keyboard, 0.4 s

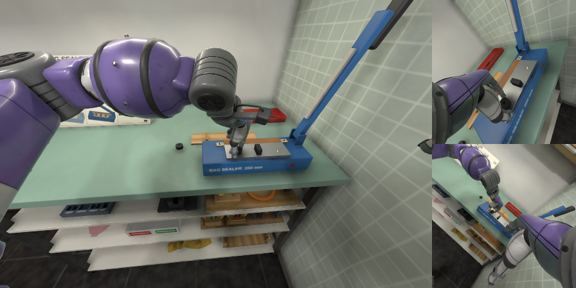R 217 75 46, 0 100 -1, -26 1 97, 96, tips 15 -12 123, 21 106 124, 4 106 125, -13 107 122. L 61 254 309, 0 100 -1, -49 -1 -87, 19, tips 15 -23 124, 15 -71 126, 7 -44 71, -10 -40 64. Base. Head 22 37. Camera 336, 0 61 80, 100 0 0

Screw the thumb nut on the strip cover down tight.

L> d1 q47 x9 thumb 0 -5 0 index 0 5 0 middle 0 1 1 ring 0 -1 1
